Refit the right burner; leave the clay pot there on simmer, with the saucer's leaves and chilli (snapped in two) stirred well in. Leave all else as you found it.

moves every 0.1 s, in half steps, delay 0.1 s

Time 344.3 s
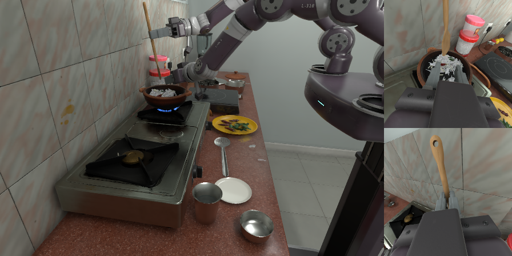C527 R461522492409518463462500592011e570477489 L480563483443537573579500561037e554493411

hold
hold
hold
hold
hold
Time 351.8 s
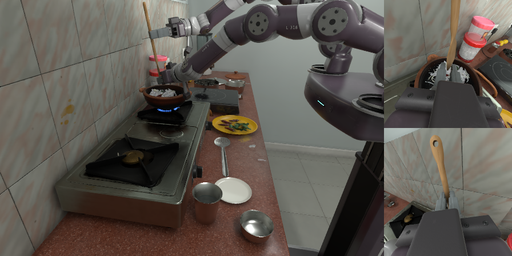C527 R461522492409518463462500592011e570477489 L469566491443538573579500561014e549505415

hold
hold
hold
hold
hold
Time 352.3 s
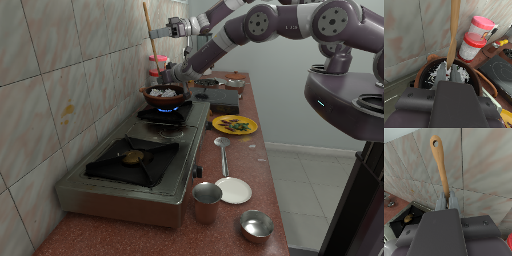C527 R461522492409518463462500592011e570477489 L469566491443538573579500561014e549505415

hold
hold
hold
hold
hold
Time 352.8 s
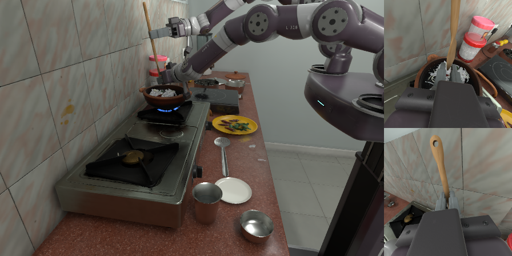C527 R461522492409518463462500592011e570477489 L469566491443538573579500561014e549505415

hold
hold
hold
hold
hold
